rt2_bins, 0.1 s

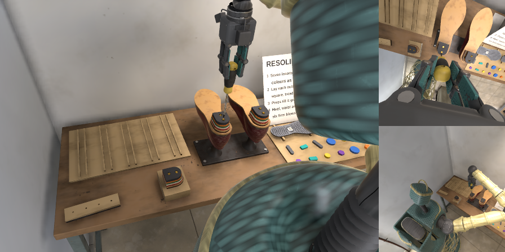R 590 -210 408, -1 -1 -100, -13 -99 1, 30. Base. Camera 2 204 822, 66 -32 -67, -41 -91 3

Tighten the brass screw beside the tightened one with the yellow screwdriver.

0 128 128 127 128 128 147 255 128 128 128
